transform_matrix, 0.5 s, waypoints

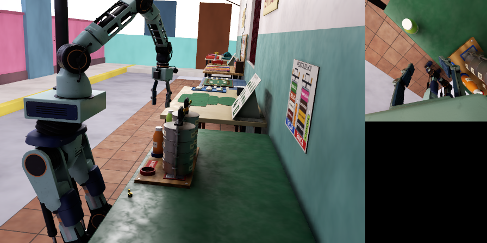R 285 467 198, -1 -1 -100, 87 -50 -1, 80. Base. Camera 607 -1243 548, -11 96 -25, 99 13 5
matrix: 0.497 0.867 -0.013 0.285 0.867 -0.497 -0.012 0.467 -0.016 -0.005 -1.000 0.198; gripper: 0.080
base: 0.000 0.000 0.000

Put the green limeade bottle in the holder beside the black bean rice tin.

matrix: 0.491 0.871 -0.009 0.323 0.871 -0.491 -0.002 0.590 -0.006 -0.007 -1.000 0.157
